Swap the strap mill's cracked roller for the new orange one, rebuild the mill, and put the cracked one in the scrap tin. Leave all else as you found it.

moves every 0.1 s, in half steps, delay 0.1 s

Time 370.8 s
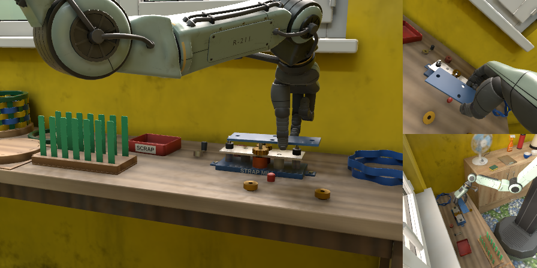C513 R541546472499600503534498594050t520521649i531590650m508590649r487551568e464497393

R489482573
R492500559
R494512533504502502500
R498516512
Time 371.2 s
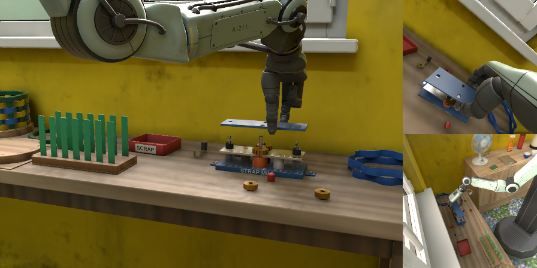C513 R539545485497600503535498594050t520521649i531590650m508590649r487551567e467494400

R500514504502500501500
R499510502
R500504500
hold
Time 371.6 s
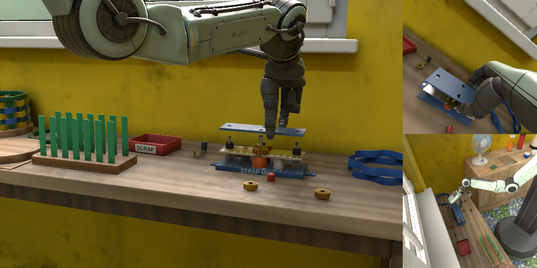C513 R539548485497600504535498594050t520521649i531590650m508590649r487551567e467493400

hold
R498502499
R498506499500502500500
R500508500
R500508500
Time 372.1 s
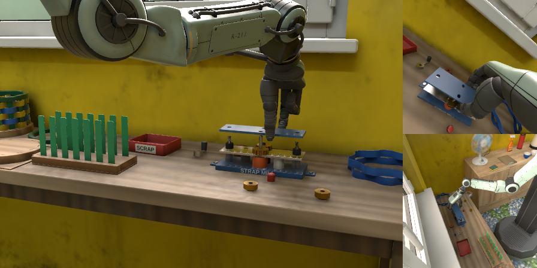C513 R539549485497600504536497593050t520521649i531590650m508590649r487551567e467494400

R500506500
hold
R500500500
hold
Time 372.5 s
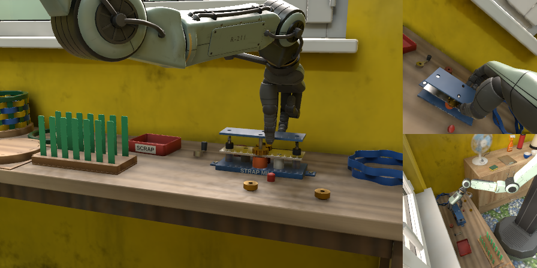C513 R539550485497600504536497593050t520521649i531590650m508590649r487551567e467494400

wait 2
R500508500
R500516500
R500514500
hold
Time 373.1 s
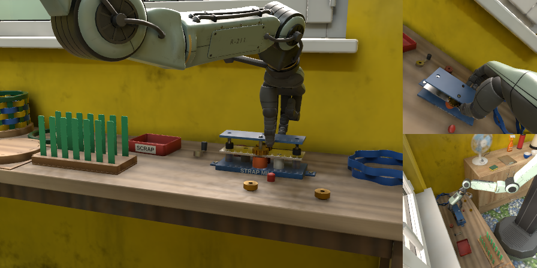C513 R539553485497600504536498593050t520521649i531590650m508590649r487551567e467494400

R500500500
hold
hold
R498508499
R498516499
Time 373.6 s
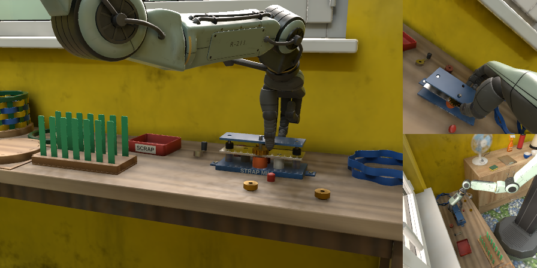C513 R539554485497600504536497593050t520521649i531590650m508590649r487551567e467494400

R500512500
R500504500
hold
hold
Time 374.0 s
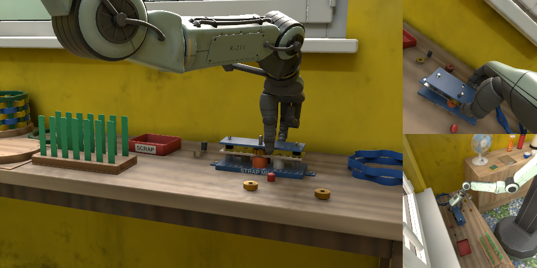C513 R539556485497600504536497593050t520521649i531590650m508590649r487551567e467494400

hold
R500500500
R501502498
hold
R500500500
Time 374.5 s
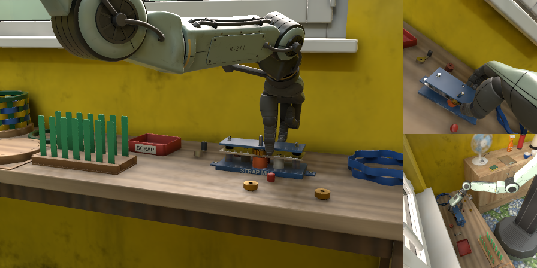C513 R539556485497600504536497593050t520521649i531590650m508590649r487551567e467494400

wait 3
Rt501524495i499488498m500489497
Rt500504500i500498500m500498500
Rt500499500i500501500m500501500
hold
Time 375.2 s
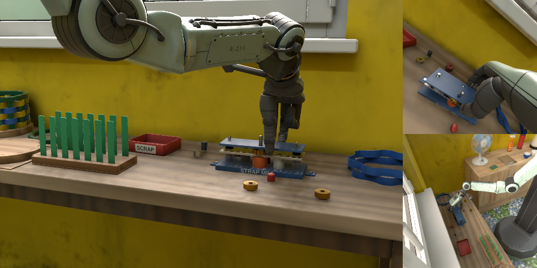C513 R539556485497600504536497593053t519519649i531591650m508591650r487551567e467493400

Rt500500499i500501500m500501500
Ri500501500
Rt500497500i500504500m500504500
Rt500493500i500507500m500508500r500498505
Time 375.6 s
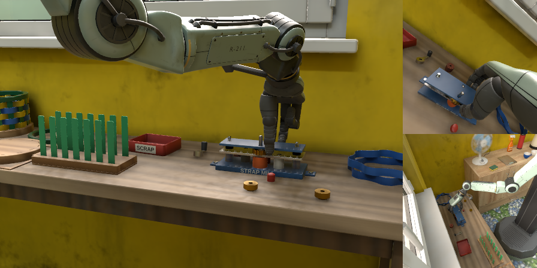C513 R539556485497600504536497593056t519518648i531593650m508593650r487551567e467493400

Rt500493500i500507500m500508500r500497507
Rt500497500i500504500m500504500r500497508
Ri500501500m500501500r500499507
Rt500501500m500499500r500500505
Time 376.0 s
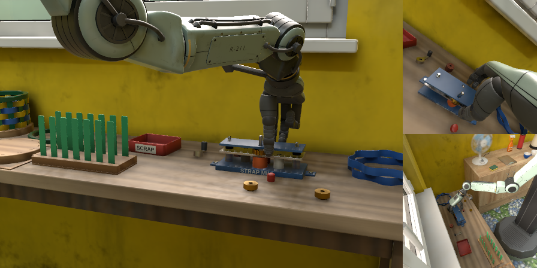C513 R539556485497600504536497593069t519512648i531599650m508600650r487548576e467493400

hold
hold
R500484500t500504500i500497500m500498500r500500501
R502464496t500507500i500494500m500494500
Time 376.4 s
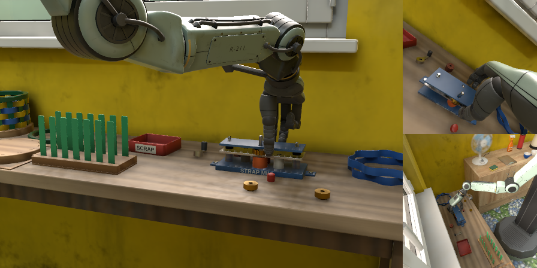C513 R539555485497600504536497593066t519513648i531599650m508599650r487548579e467494400

R509448480498500499500t500510500i500491500m500491500
R516446457t500511500i500490500m500490500
R526474434t500510500m500490500
R531506419498500499500t501509499i499495499m500495499r500500499
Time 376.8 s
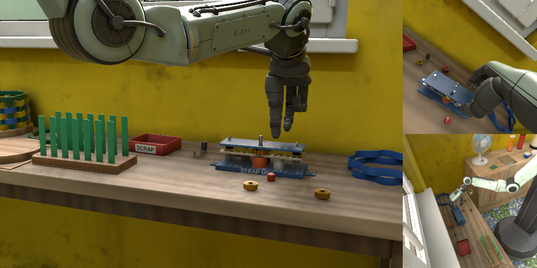C513 R543545476498600503536498593042t519526648i531587650m508587650r487548580e467495396

R533526416t500497500i500499500m500499500r500501500
R534534418498498499500t500498500i500497500m500498500r500500501
R532540418t500500501i501500500m500499500r500500501
R530538421496500498500t501519496i499492498m500491497r500500498
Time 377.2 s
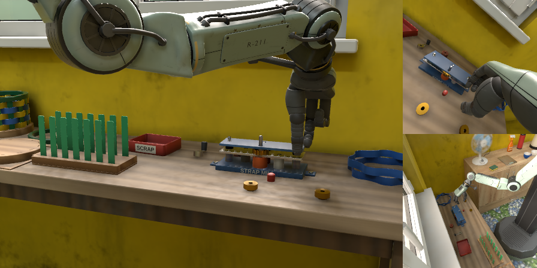C513 R550552458498600503535498594039t520527648i531585650m508584650r487548580e468497388

R527536433t500500501i500499500m500499500r500500499
R522532446t500500501
R515526463498500499500t499493502r500500501
R509518480496500498500
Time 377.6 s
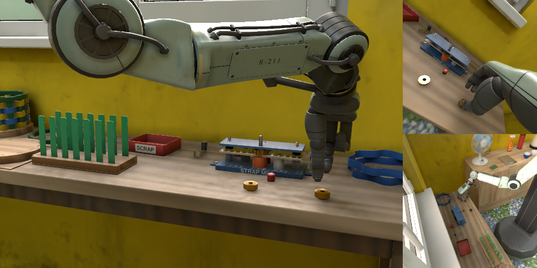C513 R555560445499600502535499594033t519531649i531583650m508583649r487548579e469497384

R503512490t500498500
R500510496
hold
R500502500
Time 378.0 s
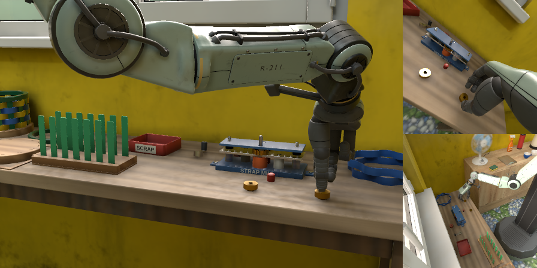C513 R555562444500600500535500594035t519529649i531583650m508583650r487549580e469497384

hold
hold
R500514500
R500528500
R500526500
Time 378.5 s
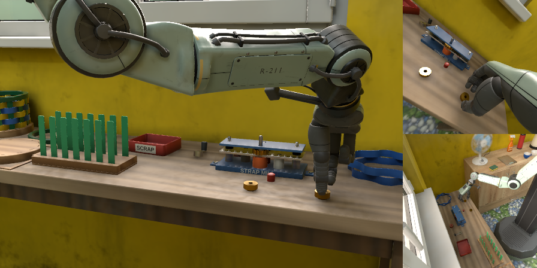C513 R555565444500600500535500594035t519529649i531583650m508583650r487549580e470497384

R500516500
R500508500
hold
R500500500
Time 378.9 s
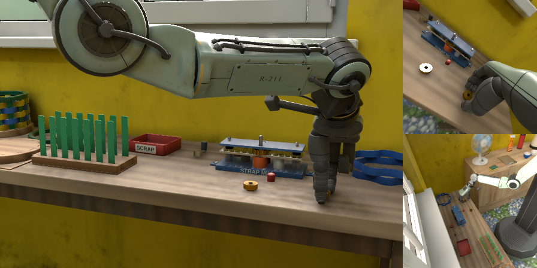C513 R555567444500600500535500594035t519529649i531583650m508583650r487549580e470496384

hold
Rt500503500i500499500m500499500
Rt500506500i500496500m500496500
Rt500506500
Rt500505500i500496500m500496500
Rt500505500i500496500m500496500
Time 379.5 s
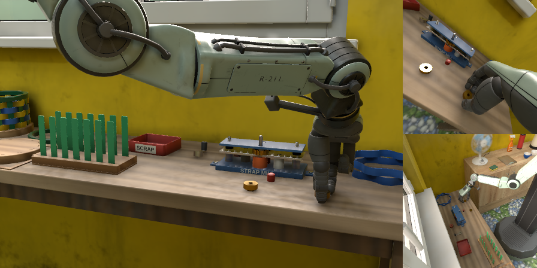C513 R555567444500600500535500594026t519534649i531580650m508579650r487549580e470496384

Rt500505499i500496500m500496500
Rt500505499i500495500m500496500
Rt500501500i500499500m501500500
Rt500506498i499498499m500498499r500500499
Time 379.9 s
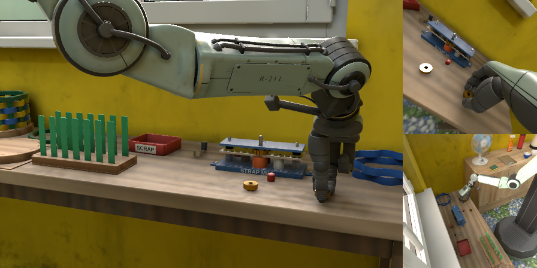C513 R555567444500600500535500594020t519537649i531576650m508576650r487549580e470496384

Rt501511497i499496498m500496498r500500496
R500498500t501514496i499494498m499495498
R500492500t501512497r500500496
R499482502m500494498r500500497
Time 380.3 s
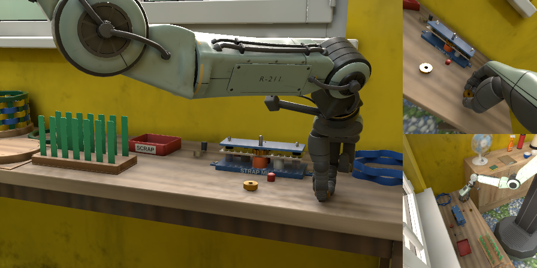C513 R555567444500600500535500594018t519539648i531576650m508576650r487549576e470497384

R497464514r500500497
R497450532r500501497
R494444558
R490444583r500501497
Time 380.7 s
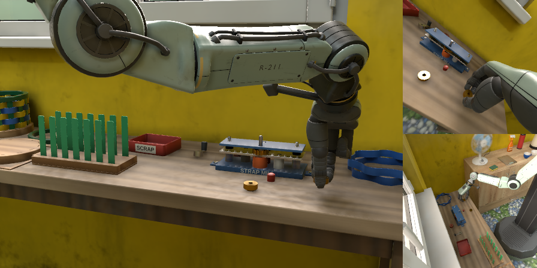C513 R555559449500600500535500594018t519539648i531576650m508576650r487549572e470496387

R488448595
R487454597r500501497
R487466588
R490478579
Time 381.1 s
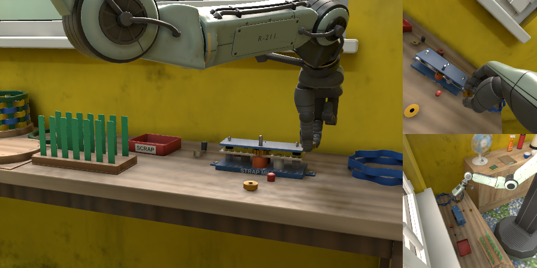C513 R552548470500600500535500594018t519539648i531576650m508576650r487550569e473492397

R493494555
R496506534
R497510514
R498510504
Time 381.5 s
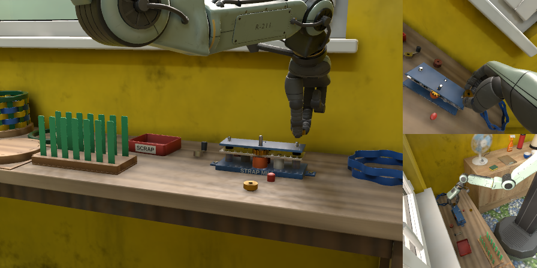C513 R551547480500600500535500594018t519539648i531576650m508576650r487551568e475489402

hold
hold
hold
R499502497
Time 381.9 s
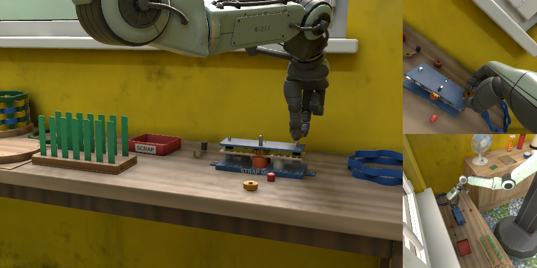C513 R551548481500600500535500594018t519539648i531576650m508576650r487551568e474489401

R500504496
R499506497
R498506499
R498506499
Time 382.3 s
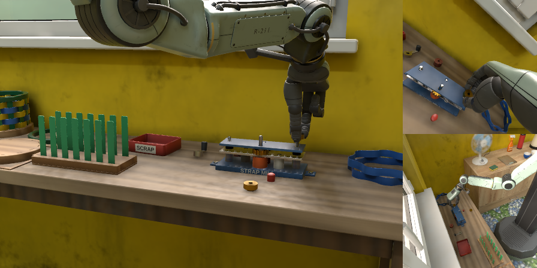C513 R551549480500600500535500594018t519539648i531576650m508576650r487551568e474489401

R500508500
R500506500
R500502500
hold
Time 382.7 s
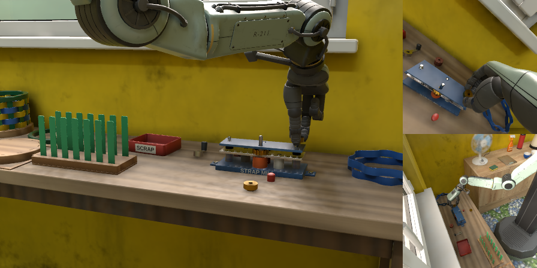C513 R551551480500600500535500594018t519539648i531576650m508576650r487551568e474489401

hold
R500504500
R500506500500504500500
R500504500500524500500
R500502500500544500500
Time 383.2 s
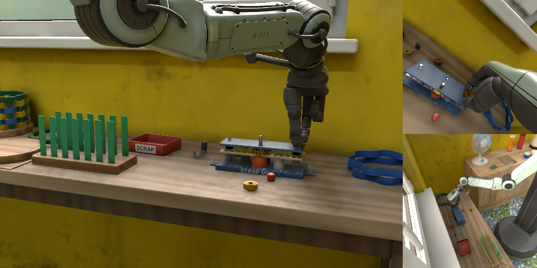C513 R551552480500600500542500591018t519538649i531576650m508575649r487551568e472490401

R500500500498554499500
R499502502498556499500
R500502500501556498500
R500500500501556498500
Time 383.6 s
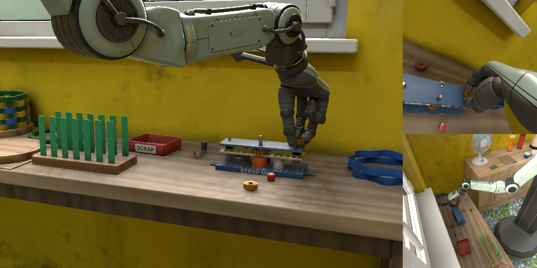C513 R551552480500600501576500565018t519538649i531576649m508575649r487551568e465494401

R502500501498556499500
R502502501498556499500
R500502500500556500500
R501500498500558500500
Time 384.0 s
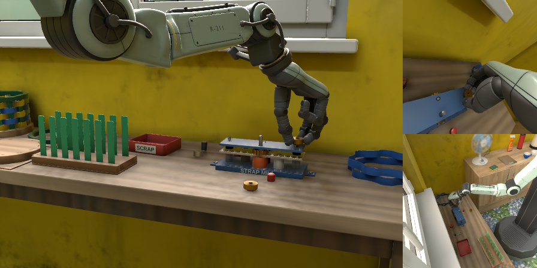C513 R550552480500600501596500528018t520538649i531576649m508575649r487551568e462493406

R503500499498558499500
R503500499498538499500
R501500498500514500500
hold
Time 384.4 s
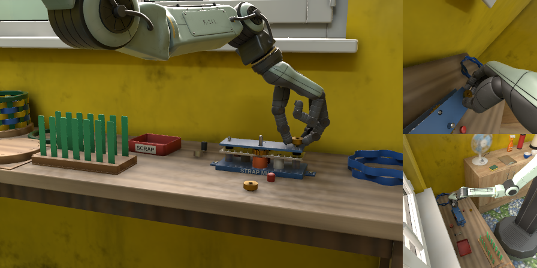C513 R551552480501600500600499499018t520538649i531575649m508575649r487551568e463490411

R501500498499500502500
hold
Rt501511497i499496499m500496498r500501499
Rt501505499i500499500m500498499r500501500
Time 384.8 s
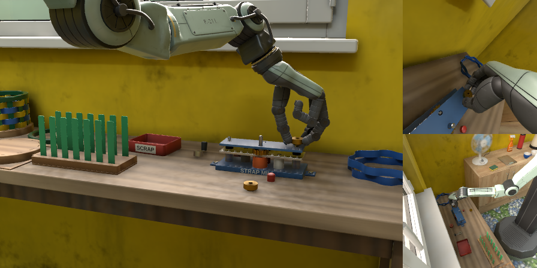C513 R551552480500600500600500499019t520538649i531576650m508575649r487552567e463490411

Rt500499500i500501500m500501500r500499500
Rr500499501
Rt500499500i500501500m500501500
Ri500501500m500501500
Rt500498500i500502500m500503500
Rt499494500i500505500m500505500r500499502
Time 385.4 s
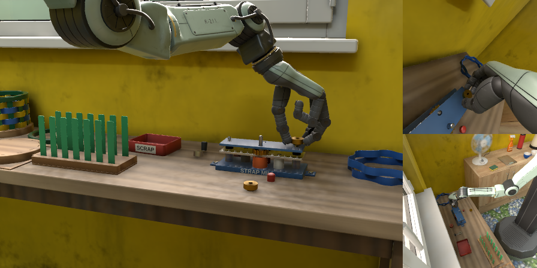C513 R551552480500600500600500499023t520535649i531578650m508576649r487551568e463490411

Rt499494499r500499506
Rt500497499r500498507
R501500498i499500500r500499507
R502502467500496500500t500501500r500499505
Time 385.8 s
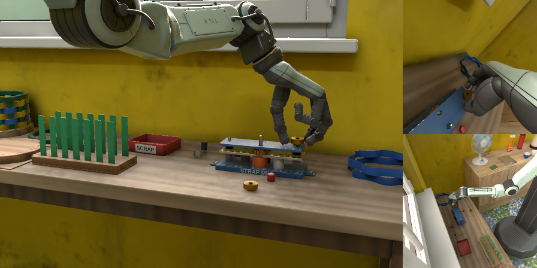C513 R551552480500600500600500499033t520530648i531582650m508581649r487549575e463490411

R505504430500492500500i500499500
R519504456500490500500m500501500r500500502
R536500517500488500500
R530500568500488500500
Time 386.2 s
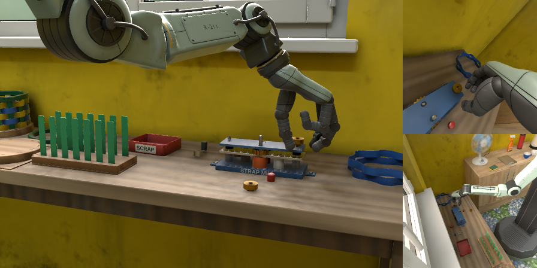C513 R554552472500600500600500505032t520531648i531581650m508582649r487548579e464492407

R503502592500488500500
R472498587501490498500
R453496572504490497500t518510501
R451500519500490500500t510510500
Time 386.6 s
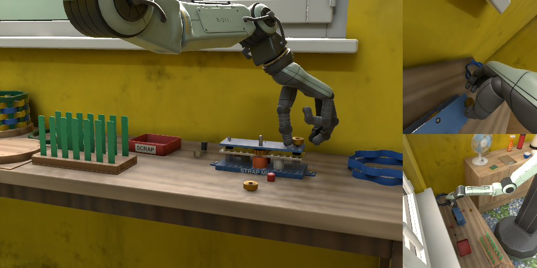C513 R552552488500600500599500514036t517527649i531581650m508582649r487548579e466486416

R456502463500490500500t502502500
R479500423502490501500t498500500
R507500406502488501500
R533506411499490502500t498499500m498490498
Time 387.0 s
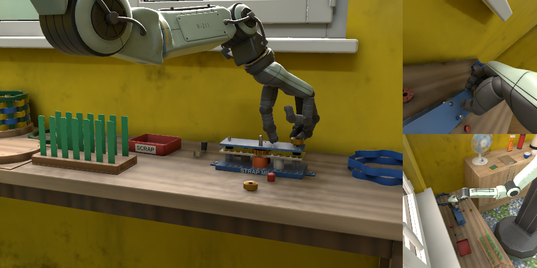C513 R546552481501600501597499523037t520531649i531582650m510593652r487548579e459496403

R549506438497492501500i497493499m499489498
R549502489497490501500i498491499m499498500
R539500541499490502500i499498500
R511500574500490500500i500501500m500502500
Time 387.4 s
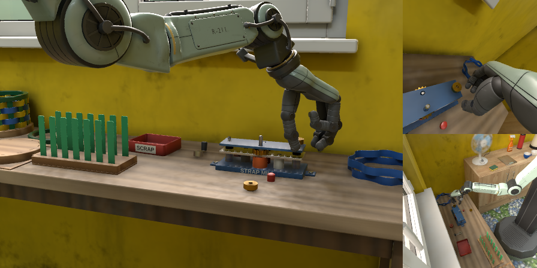C513 R556552473500600500595500531031t519531649i530580650m508580650r487548579e466492404

R478500588499488497500
R451498576501488498500t506501500
R436496557503490499500t518509501
R446500508501490498500t511511499
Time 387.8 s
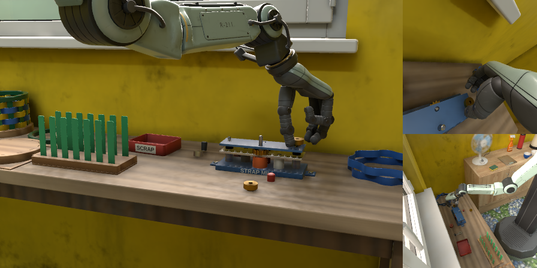C513 R550552488500600500592500540036t517526649i530582650m508582650r487548579e465490410

R467502455502490501500t502503500
R502500420502490501500t498500500
R532498410502490501500t497498500
R555504422499490502500m498490498
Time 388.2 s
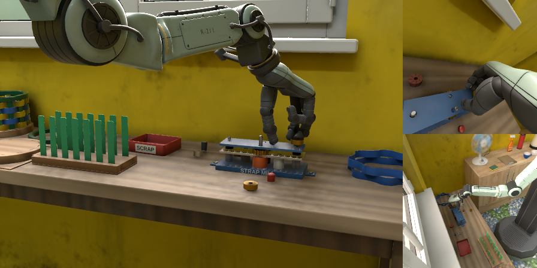C513 R546552480501600501588499548037t521532648i531583650m510593652r487548579e460497400

R564506452497490501500i498492499m499490498
R550502504499490502500i499491499m500498500
R528500551500490500500i500498500
R490500574498490499500
